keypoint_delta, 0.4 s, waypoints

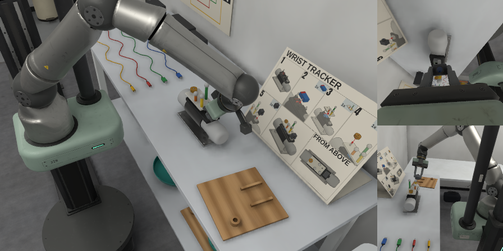R 82 616 735, -21 79 58, -83 17 -53, 33. Base. Camera 776, 0 68 74, 100 0 0

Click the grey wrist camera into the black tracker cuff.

R518536528454460526465442542 B500500500
